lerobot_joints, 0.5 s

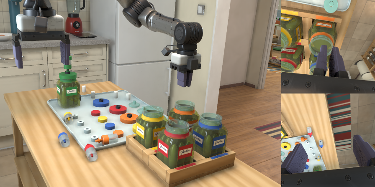R joints 56 11 -70 84 55 -97 65, 518 10 1164, 0 0 -100, 0 -100 0, 94. L joints 5 45 -7 84 45 -86 1, 418 512 1027, 0 0 -100, 0 100 0, 10. Torso joints 654. Base. Camera 1250 -140 1330, -82 47 -32, 49 87 4
{"right_j1.pos": 56.4, "right_j2.pos": 10.6, "right_j3.pos": -70.2, "right_j4.pos": 83.7, "right_j5.pos": 55.5, "right_j6.pos": -97.2, "right_j7.pos": 65.0, "right_grip.pos": 100, "left_j1.pos": 4.8, "left_j2.pos": 44.5, "left_j3.pos": -6.9, "left_j4.pos": 84.1, "left_j5.pos": 44.8, "left_j6.pos": -85.6, "left_j7.pos": 0.8, "left_grip.pos": 10, "t1.pos": 654.0, "forward.pos": 0.0, "left.pos": 0.0, "turn_left.pos": 0.0}

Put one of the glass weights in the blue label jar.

{"right_j1.pos": 56.3, "right_j2.pos": 10.6, "right_j3.pos": -70.2, "right_j4.pos": 83.8, "right_j5.pos": 55.5, "right_j6.pos": -97.2, "right_j7.pos": 65.1, "right_grip.pos": 100, "left_j1.pos": -3.3, "left_j2.pos": 44.2, "left_j3.pos": -3.0, "left_j4.pos": 88.7, "left_j5.pos": 43.8, "left_j6.pos": -79.3, "left_j7.pos": 3.8, "left_grip.pos": 34, "t1.pos": 653.9, "forward.pos": -0.1, "left.pos": 0.0, "turn_left.pos": 0.0}
